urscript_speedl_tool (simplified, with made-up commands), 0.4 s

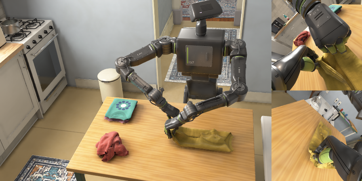R 116 1279 1501, -1 100 0, 96 1 -29, 2, tips 13 34 125, 17 51 125, 4 51 125, -12 48 122, -28 49 110. L 98 1277 1394, -2 100 2, 96 2 -28, 2, tips 15 -39 125, 21 -58 125, 4 -54 127, -12 -48 121, -28 -50 110. Base. Camera 1352, -5 56 82, 100 9 0

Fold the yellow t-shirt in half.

right: speedl(in_tool([0.006, 0.127, -0.113, 0.10, 0.01, -0.01]), a=5)
right: rq_move(255)
right: set_thumb([0.000, 0.000, 0.000])
right: set_index([0.000, 0.000, 0.000])
right: set_middle([0.000, 0.000, 0.000])
right: set_ring([0.000, 0.000, 0.000])
right: set_little([0.000, 0.000, 0.000])
left: speedl(in_tool([0.006, 0.121, -0.114, 0.13, 0.01, 0.00]), a=5)
left: rq_move(255)
left: set_thumb([0.000, 0.000, 0.000])
left: set_index([0.000, 0.000, 0.000])
left: set_middle([0.000, 0.000, 0.000])
left: set_ring([0.000, 0.000, 0.000])
left: set_little([0.000, 0.000, 0.000])
set_base([0.000, 0.000, 0.000])
